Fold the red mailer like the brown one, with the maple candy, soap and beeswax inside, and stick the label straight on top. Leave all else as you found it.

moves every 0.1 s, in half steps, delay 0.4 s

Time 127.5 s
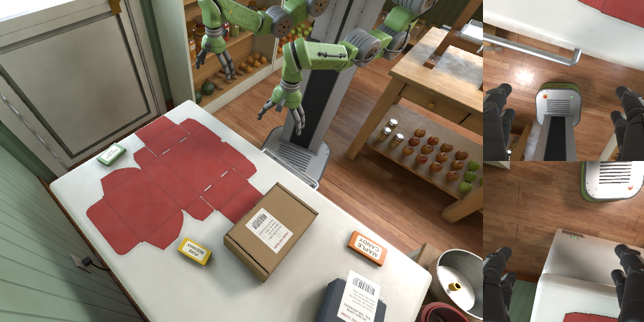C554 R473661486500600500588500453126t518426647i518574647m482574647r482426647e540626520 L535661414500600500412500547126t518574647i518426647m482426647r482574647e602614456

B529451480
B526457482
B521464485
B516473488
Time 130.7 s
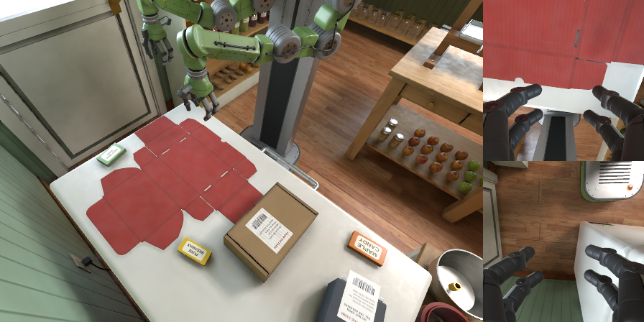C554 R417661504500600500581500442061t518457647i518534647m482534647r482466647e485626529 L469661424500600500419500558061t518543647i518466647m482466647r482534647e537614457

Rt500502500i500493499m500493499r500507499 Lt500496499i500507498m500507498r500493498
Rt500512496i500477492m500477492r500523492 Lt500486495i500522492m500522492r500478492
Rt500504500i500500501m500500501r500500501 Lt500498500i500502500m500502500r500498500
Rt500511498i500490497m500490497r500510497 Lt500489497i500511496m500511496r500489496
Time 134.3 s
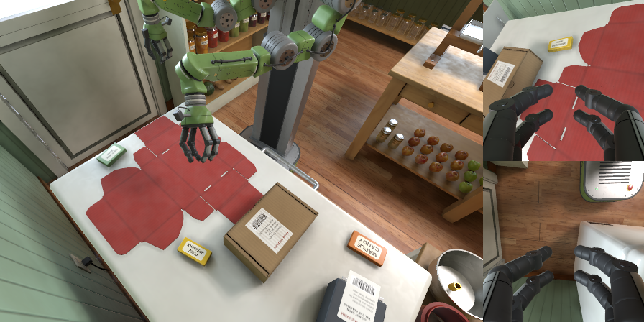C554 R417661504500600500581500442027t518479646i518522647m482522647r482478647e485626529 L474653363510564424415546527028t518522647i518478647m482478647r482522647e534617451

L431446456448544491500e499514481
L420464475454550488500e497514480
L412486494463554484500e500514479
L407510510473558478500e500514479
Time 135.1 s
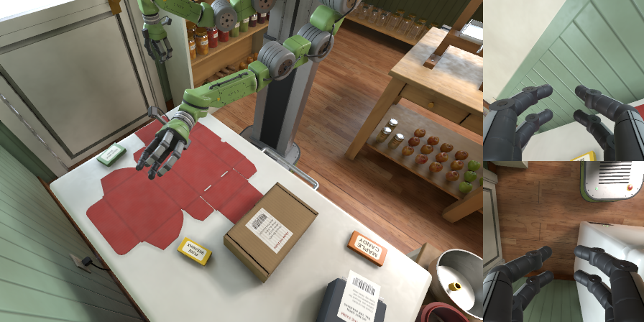C554 R417661504500600500581500442027t518479646i518522647m482522647r482478647e485627529 L446630339463497407436573524028t518522647i518478647m482478647r482522647e532621443

L476588530494550446500e503502470
L499568513483548440500e506500464
L518546496472548436500e508496461
L533524482462548437500e508490457
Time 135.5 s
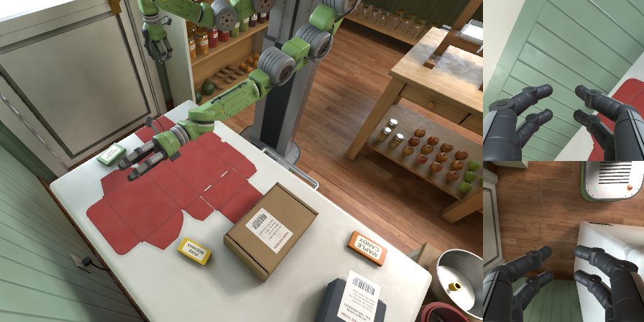C554 R417661504500600500581500442027t518479646i518522647m482522647r482478647e485627529 L429647347428508432471587540028t518522647i518478647m482478647r482522647e532624439

L545514473458546440500e508484457
L557510468459546442500e510482458
R502498501 L566508468463544444500e511482460
L572508470466542446500e512482463
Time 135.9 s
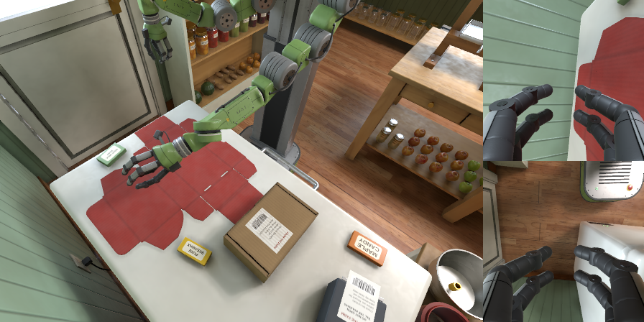C554 R417661504500600500581500442027t518479646i518522647m482522647r482478647e485627529 L428661349418535455525593526028t518522647i518478647m482478647r482522647e533624432

L579508471470540451500e511482465
L580506472474536453500e512482467
L579504474479532456500e510484471
L576502476483530461500e509484473
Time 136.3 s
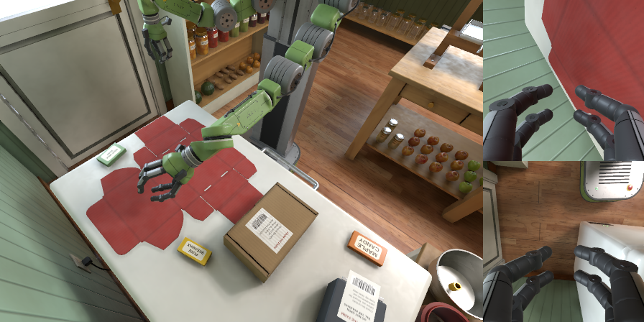C554 R417661504500600500581500442027t518479646i518522647m482522647r482478647e485627529 L441664343424557468563576484028t518522647i518478647m482478647r482522647e536621424

L571502480485528466500
L564498484487524470500
L558496487491518474500
L547496490495514481500e503490486
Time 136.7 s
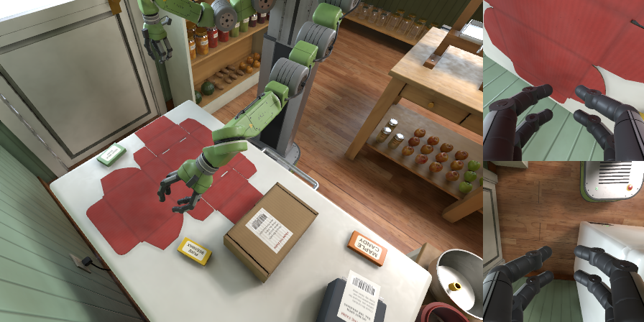C554 R417661504500600500581500442027t518479646i518522647m482522647r482478647e485626529 L458666336439575474576546453028t518522647i518478647m482478647r482522647e539619418

L536498493495512484500e502496488
L525498496497508489500
L513498498
hold
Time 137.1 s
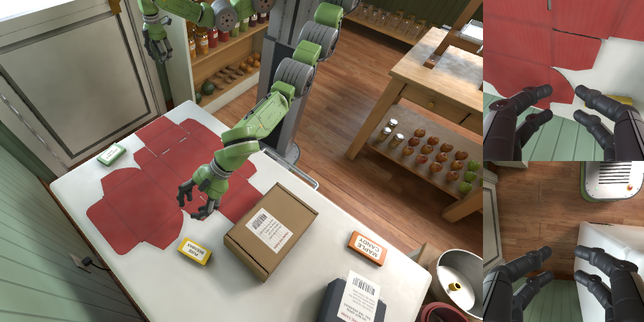C554 R418661504500600500581500442027t518479646i518522647m482522647r482478647e485626529 L472666332451584476574525437028t518522647i518478647m482478647r482522647e542616414

L502498504
hold
hold
hold
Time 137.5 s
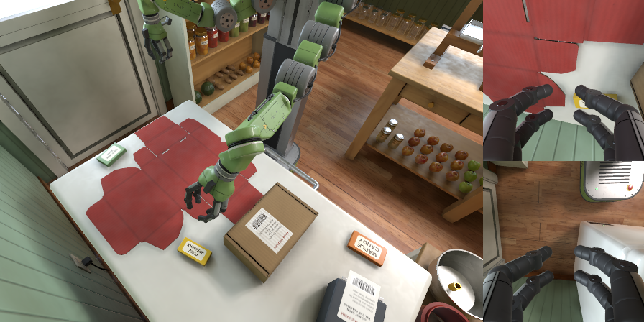C554 R418661504500600500581500442027t518479646i518522647m482522647r482478647e485626529 L476666331455586477572520433028t518522647i518478647m482478647r482522647e542616413

hold
L501498503
L500496504
hold
L501498503
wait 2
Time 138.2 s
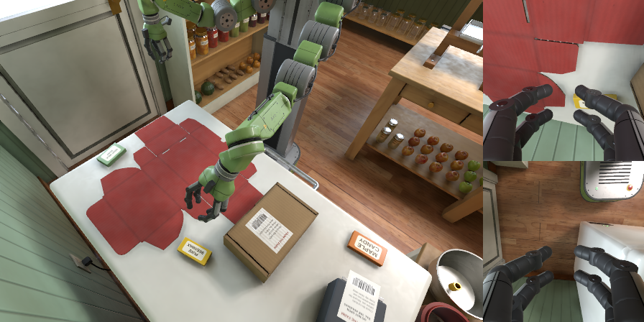C554 R418661504500600500581500442027t518479646i518522647m482522647r482478647e485626529 L476666331455587477572520434028t518522647i518478647m482478647r482522647e542616413

R501500503
R499502506503498502500
R496504511508494502500
R491508516513490505500
R486510520518486508500
R483510527523482508500
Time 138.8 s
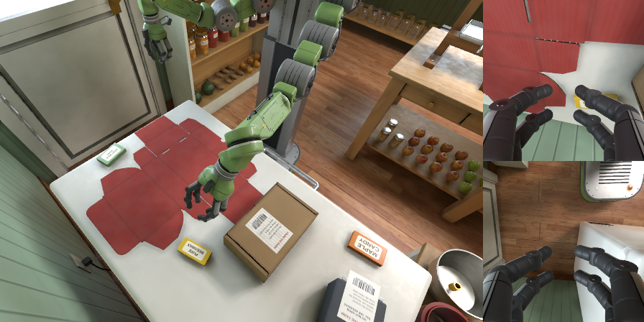C554 R417661504500600500581500442027t518479646i518522647m482522647r482478647e485627529 L476666331455586477572520434028t518522647i518478647m482478647r482522647e542616413

R476510530529478510500e498496495
R471508532533474512500e499498493
R465504533537470512500
R459500532543464513500
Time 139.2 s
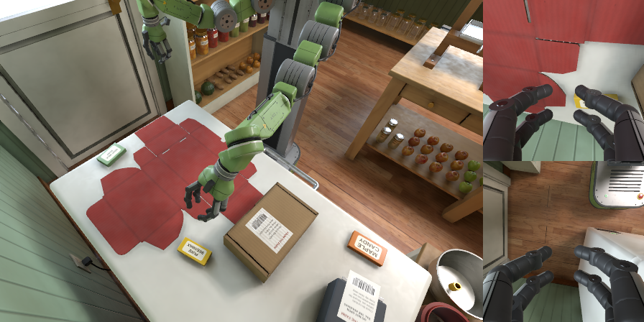C554 R415663507496599509585508448027t518478647i518522647m482522647r482478647e485628529 L476666331455586477572520434028t518522647i518478647m482478647r482522647e542616413

R452490528548460516500
R445482520552456518500
R440472508555452517500
R435460493559446517500
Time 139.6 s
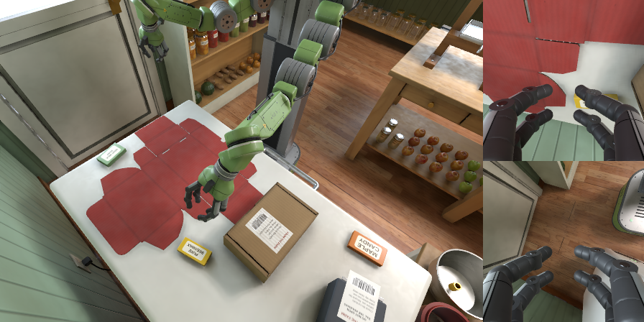C554 R408665515485594531592524469027t518478647i518522647m482522647r482478647e484628528 L476666331455587477572520434028t518522647i518478647m482478647r482522647e542616413

R431452475565442519500e501510487
R432444450570438519500e502506485
R439438422572436520500 Le497500498
R446436392575432522500
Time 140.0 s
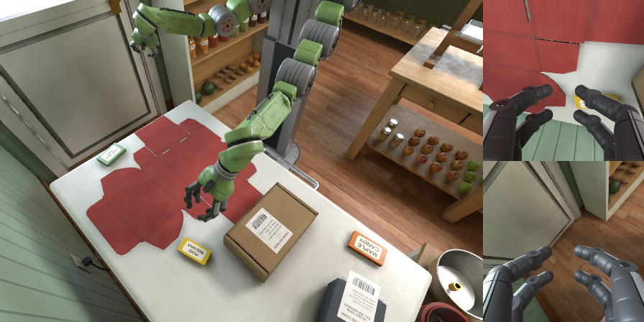C554 R396661519462574555592538512027t518478647i518522647m482522647r482478647e484631525 L476666331455587477572520434028t518522647i518478647m482478647r482522647e542616413

R459440362579428522500
R478446331582426521500
R504460307585424525500
R529476287585422528500
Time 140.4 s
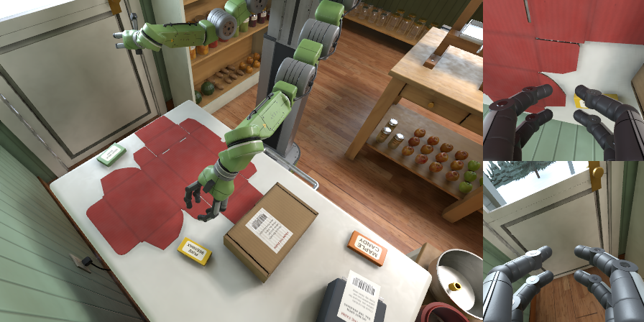C554 R380648509428537559569528567027t518478647i518522647m482522647r482478647e484633522 L476666331455586477572520434028t518522647i518478647m482478647r482522647e542616413

R552488279583422528500
R567494285579426531500
R571494301572430531500
R567490324565436532500
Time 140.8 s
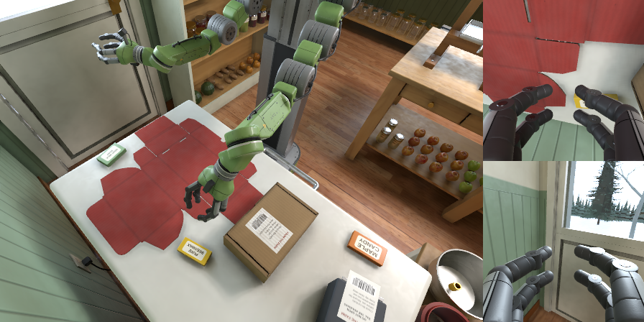C554 R374636473403497523523483596027t518478647i518522647m482522647r482478647e485636518 L476666331455587477572520434028t518522647i518478647m482478647r482522647e542616413

R562486346559440533500
R561490364556444534500
R561502380556448534500
R562512395556450534500
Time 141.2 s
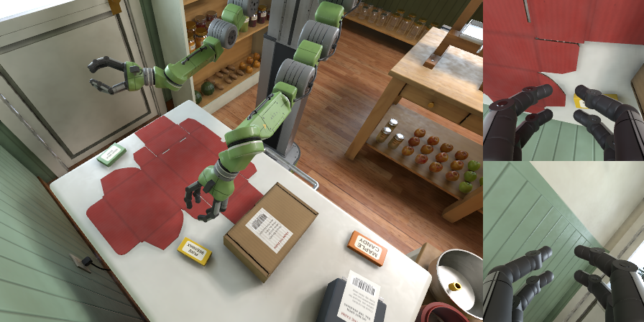C554 R386633425409480464487431571027t518478647i518522647m482522647r482478647e485637513 L476666331455586477572520434028t518522647i518478647m482478647r482522647e542616413

R560524410556452534500e476510466 Le498494496
R557534429557456533500
R552538444556458532500
R542544462556462532500
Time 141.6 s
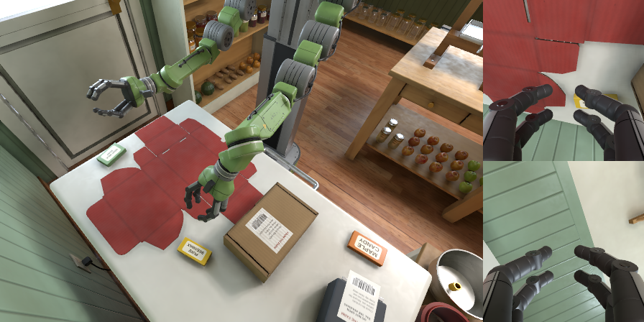C554 R400633393437485424487405529027t518478647i518522647m482522647r482478647e481636506 L476666331455586477572520434028t518522647i518478647m482478647r482522647e542616413

R534548476554466531500
R524548490553468528500
R517548503551472527500
R508544514550474526500
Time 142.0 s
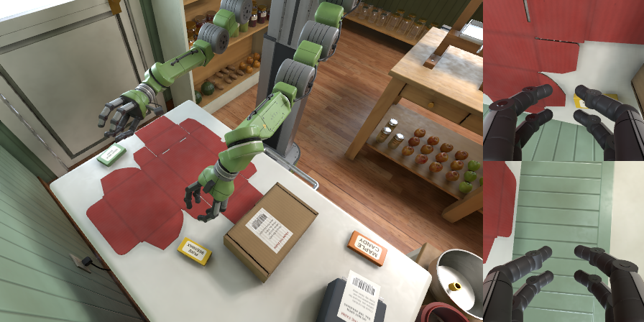C554 R412641375465509407509401487027t518478647i518522647m482522647r482478647e476635500 L476666331455586477572520434028t518522647i518478647m482478647r482522647e542616413

R502538522549476523500
R494532527547480522500
R491528532544482520500
R489522535539484517500
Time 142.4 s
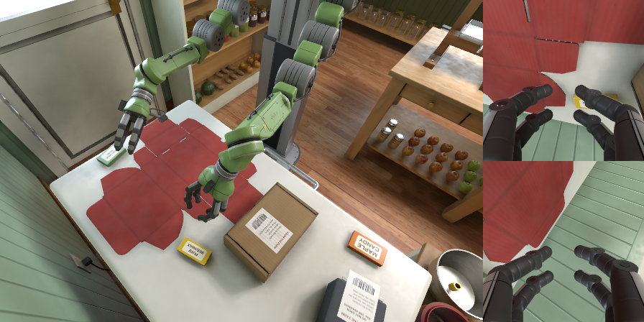C554 R418653372481540410536418456027t518478647i518522647m482522647r482478647e472629494 L476666331455586477572520434028t518522647i518478647m482478647r482522647e542616413

R487516536535486515500
R485512535533488514500
R486508533529490514500
R488506530525492512500
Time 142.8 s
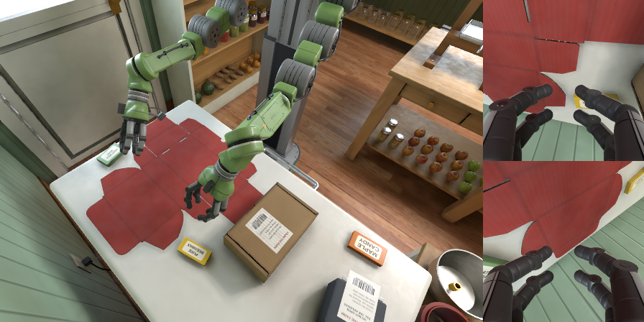C554 R418662378485566426556444439027t518478647i518522647m482522647r482478647e469623489 L476666331455586477572520434028t518522647i518478647m482478647r482522647e542616413

R490502526520494509500
R492500523517496507500
R492498518513496505500
R495498513508498502500
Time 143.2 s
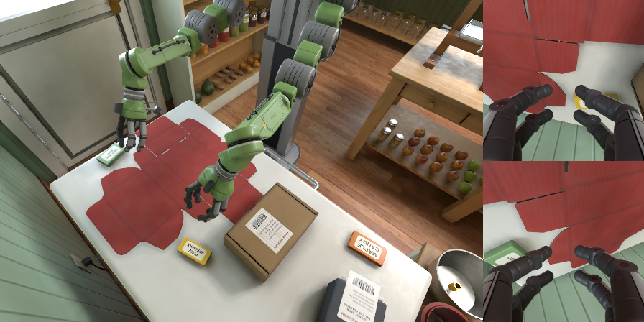C554 R414666385483580442567467434027t518478647i518522647m482522647r482478647e467618487 L476666331455586477572520434028t518522647i518478647m482478647r482522647e542616413

R498498508504500500500
R500498504502500501500
hold
hold
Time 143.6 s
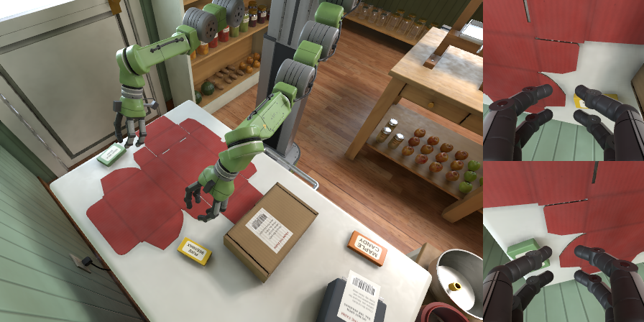C554 R412666390481586453572479433027t518478647i518522647m482522647r482478647e466616485 L476666331455586477572520434028t518522647i518478647m482478647r482522647e542616413

hold
hold
hold
R501498503
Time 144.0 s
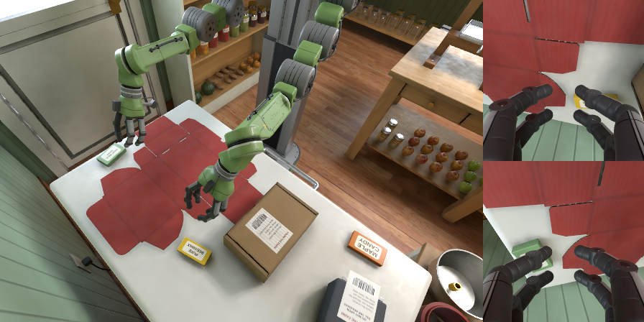C554 R411666391480587454572481433027t518478647i518522647m482522647r482478647e466615485 L476666331455586477572520434028t518522647i518478647m482478647r482522647e542616413

R500498504
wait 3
R501494503 L502494504
R501482503e496482495 L502482504e496478495
R502470501e498468496 L501470503e496462495
R502466504e498466496 L501466503498500499500e496460495
R502478504e498478496 L502478505e498472496
